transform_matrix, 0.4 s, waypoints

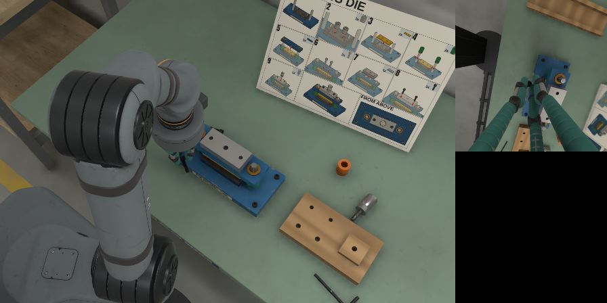R 390 19 131, 5 14 -99, 52 84 15, 15. Camera 111 -365 970, 36 32 -88, 61 -79 -4
matrix: -0.854 0.519 0.046 0.390 0.519 0.842 0.144 0.019 0.036 0.146 -0.989 0.131; gripper: 0.015

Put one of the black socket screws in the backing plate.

matrix: -0.923 0.369 0.108 0.415 0.369 0.772 0.517 -0.013 0.107 0.518 -0.849 0.169; gripper: 0.000
